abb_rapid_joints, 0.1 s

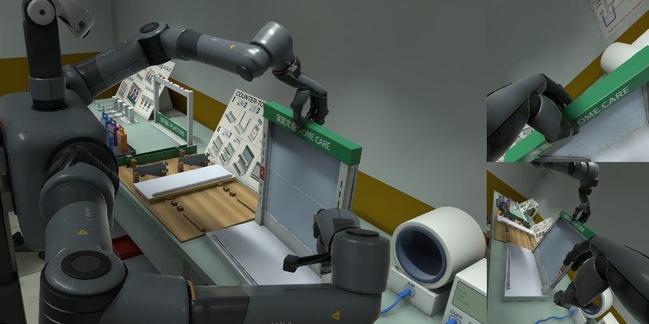R joints -49 83 38 94 -21 69 90, 416 -432 289, 28 41 -87, 48 73 50, 50, tips 17 13 124, 27 80 125, 6 80 125, -16 80 121. L joints 112 32 -79 86 78 -82 79, 606 -112 396, 2 1 -100, -100 3 -2, 28, tips 17 -25 124, 26 -70 125, 6 -70 125, -15 -69 121. Torso joints 665. Base. Camera -79 -957 764, 47 78 -41, 87 -50 5
T_ROB_R: MoveAbsJ [-49.3,83.4,38.5,93.7,-21.3,69.2,89.9], vmax, fine, tool0;
T_ROB_R: g_MoveTo 50.2;
T_ROB_R: Set_thumb [16.6,13.1,123.8];
T_ROB_R: Set_index [26.5,79.7,124.7];
T_ROB_R: Set_middle [5.6,80.0,124.8];
T_ROB_R: Set_ring [-15.5,79.8,121.4];
T_ROB_L: MoveAbsJ [112.1,31.6,-78.8,86.4,77.8,-82.4,78.7], vmax, fine, tool0;
T_ROB_L: g_MoveTo 27.9;
T_ROB_L: Set_thumb [17.1,-25.2,123.8];
T_ROB_L: Set_index [25.6,-69.6,124.8];
T_ROB_L: Set_middle [5.6,-69.7,124.7];
T_ROB_L: Set_ring [-14.6,-69.5,121.1];
Set_torso [665.5];
Set_base [0.0,0.0,0.0];

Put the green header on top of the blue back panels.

T_ROB_R: g_MoveTo 50.3;
T_ROB_R: Set_thumb [16.6,13.2,123.8];
T_ROB_R: Set_index [26.6,79.8,124.2];
T_ROB_R: Set_middle [5.6,79.8,124.8];
T_ROB_R: Set_ring [-15.1,80.0,121.4];
T_ROB_L: MoveAbsJ [112.0,31.5,-78.9,86.4,77.8,-82.4,78.8], vmax, fine, tool0;
T_ROB_L: g_MoveTo 30.1;
T_ROB_L: Set_thumb [17.1,-24.4,123.7];
T_ROB_L: Set_index [25.6,-71.7,124.7];
T_ROB_L: Set_middle [5.6,-71.7,124.7];
T_ROB_L: Set_ring [-14.6,-70.8,121.0];
